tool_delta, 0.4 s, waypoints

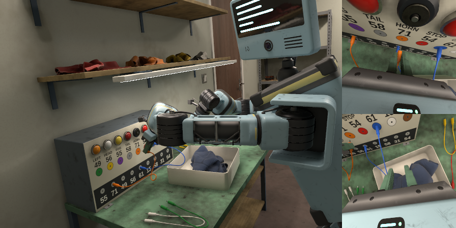R 57 348 1162, -48 82 31, 56 1 83, 30. L -155 386 1091, -47 82 31, 55 0 83, 11. Base. Camera 560, -2 20 98, 99 10 0

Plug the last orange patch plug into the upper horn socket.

R500500500500501500500 L504499503500500500489 B500500500
